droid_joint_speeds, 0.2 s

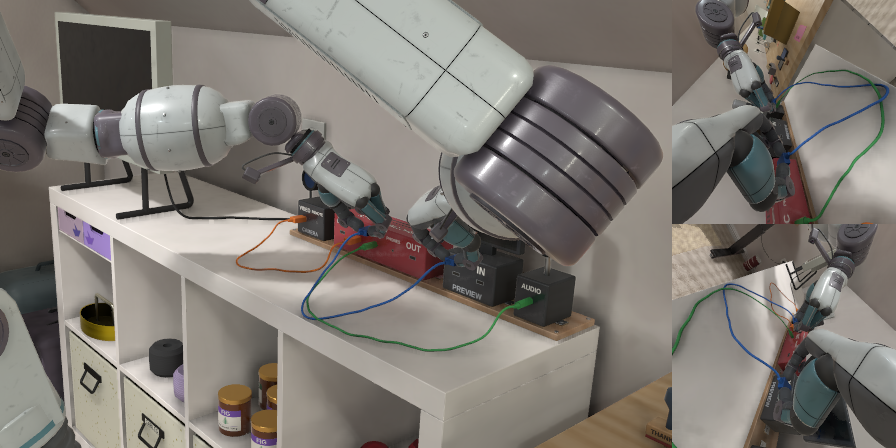R joints 33 57 -47 109 55 -31 -50, 619 -228 101, 56 -7 -82, 19 98 5, 5, tips 24 39 133, 27 74 136, 9 56 78. L joints 40 30 -53 104 43 -46 -50, 633 -44 105, 56 -5 -82, 2 100 -5, 5, tips 24 -40 133, 27 -74 135, 9 -56 79. Torso joints 544. Camera -396 -849 493, 73 63 -28, 66 -75 3

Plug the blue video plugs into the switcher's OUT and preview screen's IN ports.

[0.25, -0.08, -0.15, -0.24, 0.39, -0.01, -0.42, 1.00, 0.000, 0.000, 0.000, 0.000, 0.000, 0.000, 0.000, 0.000, 0.000, 0.36, -0.09, -0.22, -0.47, 0.74, 0.15, -0.73, 1.00, 0.000, 0.000, 0.000, 0.000, 0.000, 0.000, 0.000, 0.000, 0.000, 0.000]
